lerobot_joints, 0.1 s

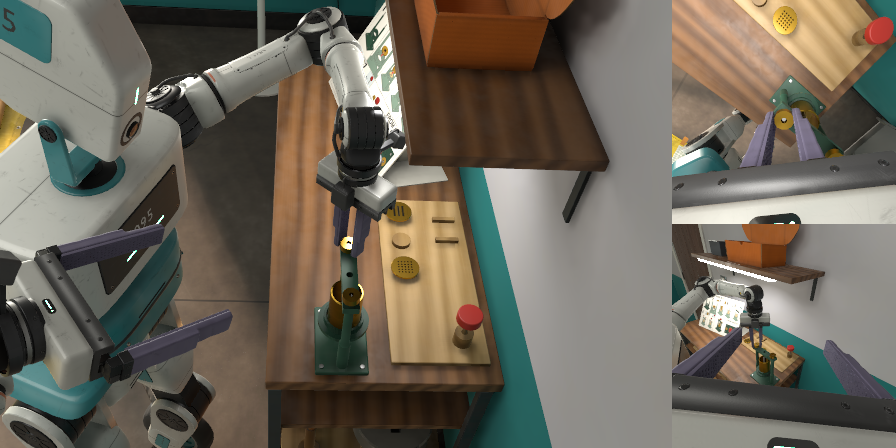R joints 72 55 4 122 -64 86 19, 330 -170 535, 46 85 -27, 87 -49 -7, 128. L joints 116 52 -98 113 -71 95 133, 400 222 222, 0 0 -100, 95 -31 0, 27. Torso joints 394. Base. Camera 624 -578 1154, -21 65 -73, 93 37 7
{"right_j1.pos": 72.3, "right_j2.pos": 55.4, "right_j3.pos": 3.8, "right_j4.pos": 122.3, "right_j5.pos": -64.1, "right_j6.pos": 86.1, "right_j7.pos": 19.2, "right_grip.pos": 100, "left_j1.pos": 115.8, "left_j2.pos": 51.9, "left_j3.pos": -98.0, "left_j4.pos": 112.8, "left_j5.pos": -70.6, "left_j6.pos": 95.3, "left_j7.pos": 132.5, "left_grip.pos": 21, "t1.pos": 393.9, "forward.pos": 0.0, "left.pos": 0.0, "turn_left.pos": 0.0}

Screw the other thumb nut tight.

{"right_j1.pos": 72.7, "right_j2.pos": 55.4, "right_j3.pos": 3.5, "right_j4.pos": 122.2, "right_j5.pos": -64.1, "right_j6.pos": 86.1, "right_j7.pos": 19.3, "right_grip.pos": 100, "left_j1.pos": 115.1, "left_j2.pos": 51.9, "left_j3.pos": -96.9, "left_j4.pos": 112.7, "left_j5.pos": -70.8, "left_j6.pos": 95.9, "left_j7.pos": 108.1, "left_grip.pos": 0, "t1.pos": 392.8, "forward.pos": 0.0, "left.pos": 0.0, "turn_left.pos": 0.0}
